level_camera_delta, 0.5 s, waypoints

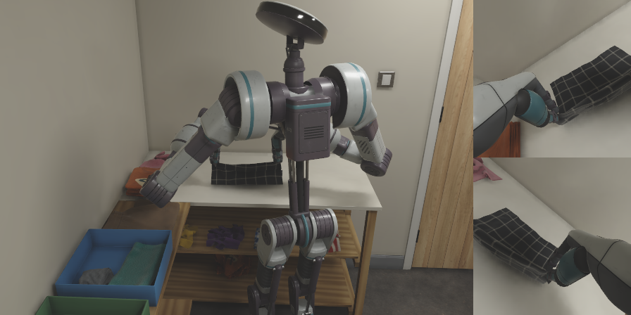R 197 876 1959, 1 98 -18, -8 18 98, 0, tips 20 48 153, 31 63 155, 5 58 153. L -106 878 1952, 0 98 -19, 1 -19 -98, 0, tips 21 -47 154, 31 -64 155, 4 -60 154. Base. Camera 1815, 0 41 91, 100 0 0

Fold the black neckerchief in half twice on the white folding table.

R507513540495504499500t506533485i497477489m502492495 L505513548495502501501t504462483i497525488m503510494 B500500500
